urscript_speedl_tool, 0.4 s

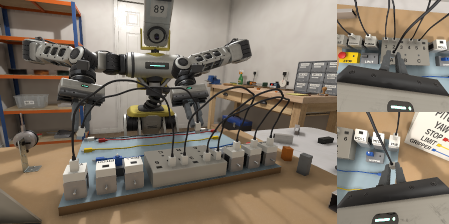R -221 145 436, 15 83 -54, -79 -23 -58, 15. L 87 142 500, 21 74 -64, -98 12 -18, 15. Base. Camera 285, 1 22 97, 100 -3 0

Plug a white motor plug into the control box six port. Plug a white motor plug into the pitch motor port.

speedl(in_tool([0.067, 0.023, 0.031, -0.05, 0.35, 0.49]), a=5) # right
rq_move(255) # right
speedl(in_tool([0.066, 0.196, 0.069, 0.02, 0.23, -0.32]), a=5) # left
rq_move(255) # left
set_base([0.000, 0.000, 0.000])
